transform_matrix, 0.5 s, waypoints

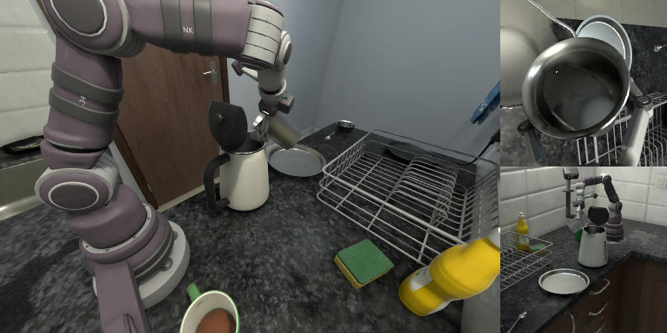R 347 -27 244, 51 35 -78, 80 15 59, 67. Camera 57 -274 401, 53 60 -60, 75 -66 0
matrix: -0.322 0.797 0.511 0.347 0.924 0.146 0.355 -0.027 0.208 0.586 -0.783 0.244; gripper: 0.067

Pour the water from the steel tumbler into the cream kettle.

matrix: -0.509 0.686 0.521 0.350 0.861 0.404 0.308 -0.017 0.001 0.605 -0.796 0.239; gripper: 0.058
